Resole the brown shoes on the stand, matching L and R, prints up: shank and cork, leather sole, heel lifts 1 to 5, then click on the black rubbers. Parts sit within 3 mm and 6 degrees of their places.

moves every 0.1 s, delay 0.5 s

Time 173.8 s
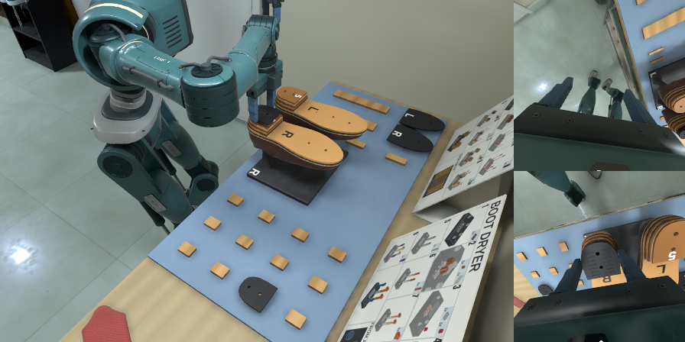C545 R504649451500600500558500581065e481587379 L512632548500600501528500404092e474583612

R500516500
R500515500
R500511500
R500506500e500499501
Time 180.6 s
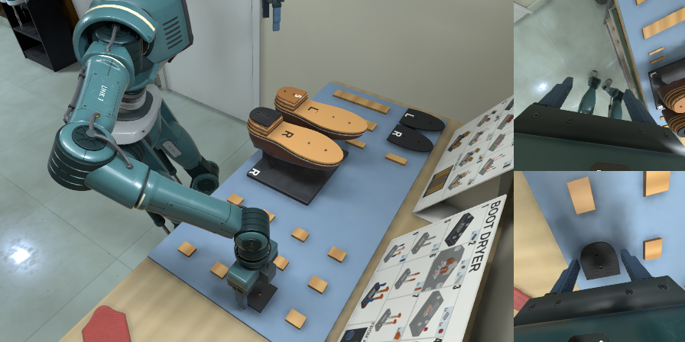C545 R498694352500600500558500581075e433600358 L512632548500600501528500404092e474583612

R500477501
R500464504
R501455508
R502452515
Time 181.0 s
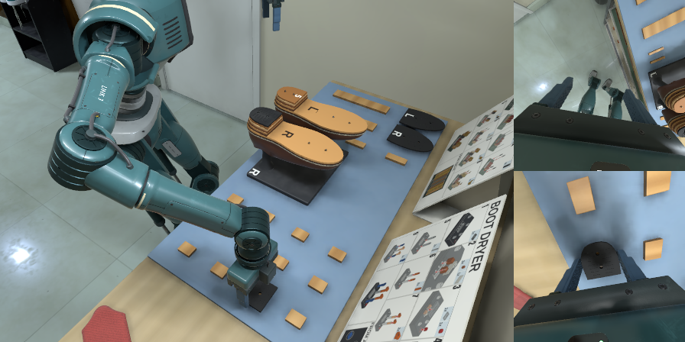C545 R498694352500600499558500581065e433600358 L512632548500600501528500404092e474583612

R503453522
R505457531
R507463538
R508471545
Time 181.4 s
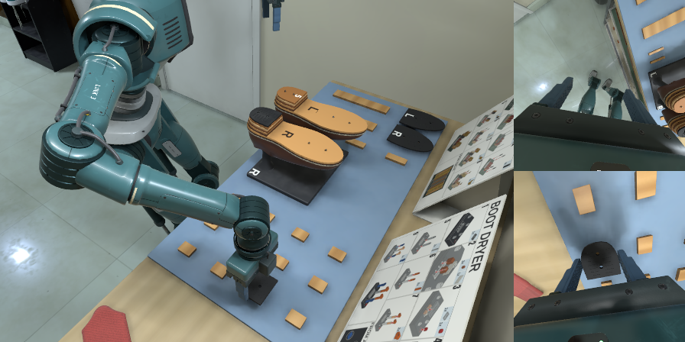C545 R498682353501600499558500581065e427598357 L512632548500600501528501404092e474583612

R509478549
R509484552
R509488553
R510491554
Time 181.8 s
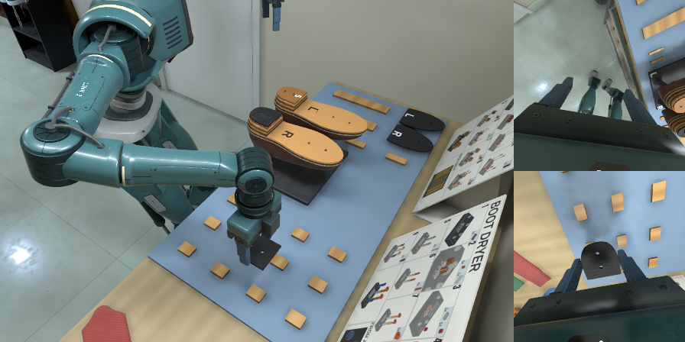C545 R500663364501600499558500581065e425597357 L512632548500600501528501404092e474583612

R510492554e538494507 Le500501500
R510492554
R510492553
R509493553
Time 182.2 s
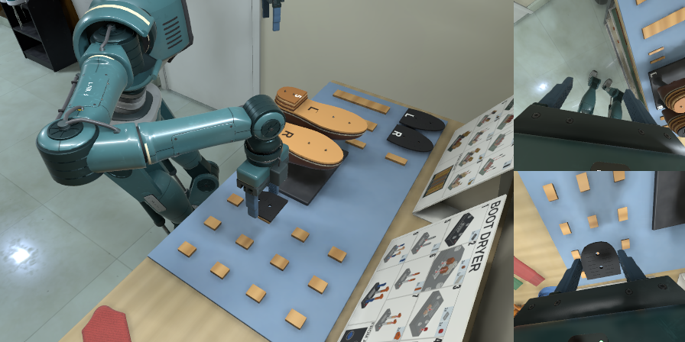C545 R504653386500600499558500581065e436597358 L512632548500600501528501404092e474583612

R509492554
R510492555
R510492554e544490530
R509492553
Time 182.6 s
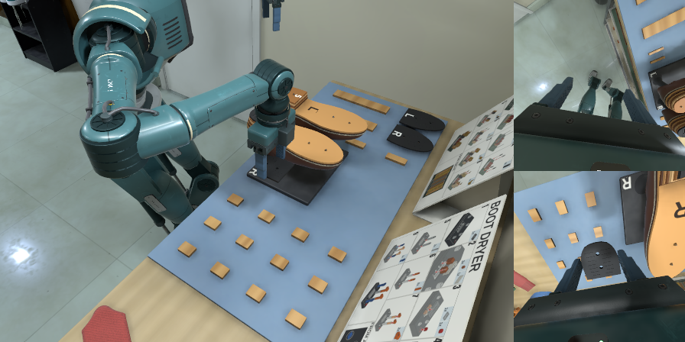C545 R509650409500600499558500581065e453594362 L512632548500600501528501404092e474583612

R510491553
R510493553
R509495553
R509497551
